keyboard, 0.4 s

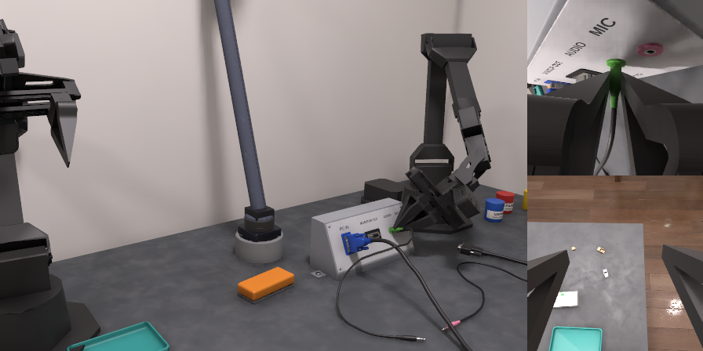R -238 132 510, 49 62 -61, -77 -2 -63, 66. L 279 380 968, -74 67 -7, 67 74 4, 7. Camera 452, 0 27 96, 100 -1 0

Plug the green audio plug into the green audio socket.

L> z23
